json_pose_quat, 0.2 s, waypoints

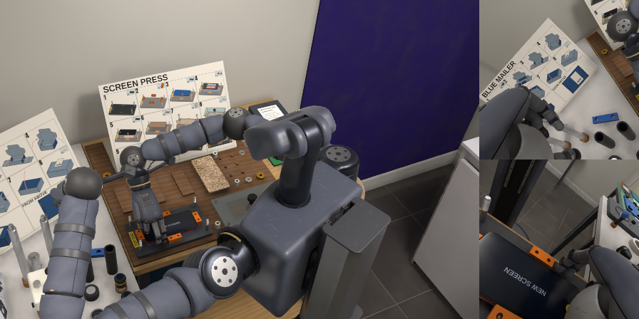R 431 77 41, -4 -2 -100, -93 38 3, 79, tips 15 -1 124, 24 93 126, 6 93 125, -10 41 62, -22 40 57. L 400 310 321, -1 0 -100, -97 25 0, 14, tips 15 -27 124, 15 -67 125, 6 -43 74, -10 -40 66, -21 -39 60. Base. Camera -383 739 1311, 46 -57 -68, -73 -67 7
{"right": {"position": [0.431, 0.077, 0.041], "rotation": [0.022, 0.559, -0.829, -0.005], "gripper": 0.079, "thumb": [0.015, -0.001, 0.124], "index": [0.024, 0.093, 0.126], "middle": [0.006, 0.093, 0.125], "ring": [-0.010, 0.041, 0.062], "little": [-0.022, 0.040, 0.057]}, "left": {"position": [0.400, 0.310, 0.321], "rotation": [0.002, 0.611, -0.792, -0.001], "gripper": 0.014, "thumb": [0.015, -0.027, 0.124], "index": [0.015, -0.067, 0.125], "middle": [0.006, -0.043, 0.074], "ring": [-0.010, -0.040, 0.066], "little": [-0.021, -0.039, 0.060]}, "base": [0.000, 0.000, 0.000]}

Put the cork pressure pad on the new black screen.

{"right": {"position": [0.431, 0.075, 0.049], "rotation": [0.019, 0.552, -0.834, -0.002], "index": [0.024, 0.094, 0.125], "middle": [0.006, 0.094, 0.125], "ring": [-0.010, 0.041, 0.064], "little": [-0.022, 0.040, 0.058]}, "left": {"thumb": [0.015, -0.026, 0.124], "middle": [0.006, -0.043, 0.073], "little": [-0.021, -0.039, 0.059]}}
